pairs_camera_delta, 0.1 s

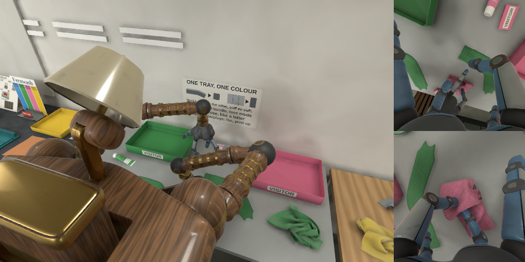R 53 385 1258, 51 75 42, -83 31 45, 11, tips 0 -17 176, 131 0 169, 0 13 174, -133 0 168. L 32 106 1331, 0 80 59, 65 -46 61, 62, tips 0 41 179, 146 0 158, 0 -41 179, -145 0 158. Base. Camera 1908, -1 -80 -60

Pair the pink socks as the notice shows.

R: position x=-2 y=-1 z=+0 grip=+3 thumb thumb_x=+0 thumb_y=-2 thumb_z=+1 index index_x=+1 index_y=+0 index_z=-1 middle middle_x=+0 middle_y=+4 middle_z=+1 ring ring_x=+3 ring_y=+0 ring_z=+1 | L: grip=+1 thumb thumb_x=+0 thumb_y=+0 thumb_z=+0 index index_x=+0 index_y=+0 index_z=+0 middle middle_x=+0 middle_y=+0 middle_z=+0 ring ring_x=-1 ring_y=+0 ring_z=-1 | base forward=+0 left=+0 turn_left=+0.0
